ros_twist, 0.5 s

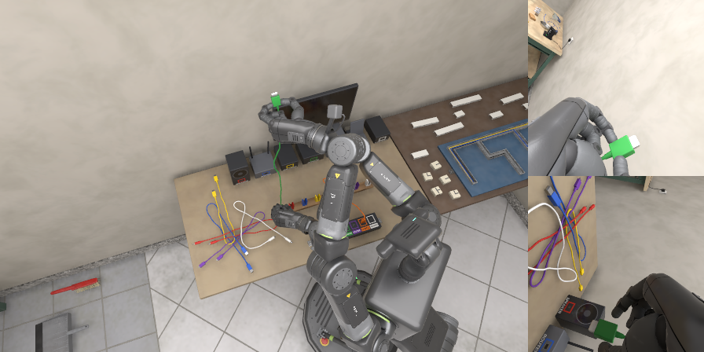R 495 -58 198, 61 -62 -49, 72 69 1, 19, tips 15 23 125, 16 71 125, 6 43 75, -10 40 66, -21 39 59. L 525 -78 787, 74 -66 -14, -66 -75 7, 8, tips 19 -30 107, 18 -61 109, 7 -45 63, -10 -43 56, -22 -42 51. Base. Camera 223 415 1461, 28 -39 -88, -85 -53 -4

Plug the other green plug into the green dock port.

right_twist: {linear: {x: -0.001, y: -0.002, z: 0.000}, angular: {x: -0.01, y: -0.02, z: 0.02}}
right_gripper: {position: 0.011}
right_thumb: {thumb_x: 0.000, thumb_y: 0.013, thumb_z: -0.001}
right_index: {index_x: 0.000, index_y: -0.010, index_z: 0.000}
right_middle: {middle_x: 0.000, middle_y: 0.000, middle_z: 0.000}
right_ring: {ring_x: 0.000, ring_y: 0.000, ring_z: 0.000}
right_little: {little_x: 0.000, little_y: 0.000, little_z: 0.000}
left_twist: {linear: {x: 0.000, y: 0.000, z: 0.000}, angular: {x: 0.00, y: 0.00, z: 0.00}}
left_gripper: {position: 0.000}
left_thumb: {thumb_x: 0.000, thumb_y: 0.000, thumb_z: 0.000}
left_index: {index_x: 0.000, index_y: 0.000, index_z: 0.000}
left_middle: {middle_x: 0.000, middle_y: 0.000, middle_z: 0.000}
left_ring: {ring_x: 0.000, ring_y: 0.000, ring_z: 0.000}
left_little: {little_x: 0.000, little_y: 0.000, little_z: 0.000}
cmd_vel: {linear: {x: 0.000, y: 0.000}, angular: {z: 0.000}}
